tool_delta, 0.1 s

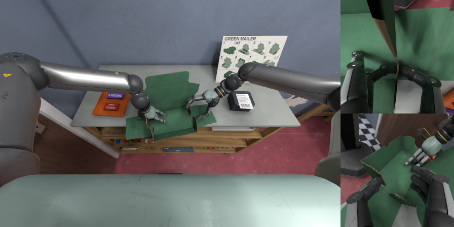R 124 534 360, -74 60 -30, -65 -55 52, 64, tips 0 -44 145, 23 39 147, 0 39 147, -23 38 147. L -119 631 362, 6 99 13, -99 7 -11, 0, tips 0 10 127, 23 -84 143, 0 -5 132, -23 -82 144. Base. Head 0 57. Camera 1465, 0 84 54, 100 0 0

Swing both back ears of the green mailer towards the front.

R508495498489510513499t500501500i500499500m500499500r500499500 L500500501500500500501t500484487i500495497m500525481r500500500 B500500500
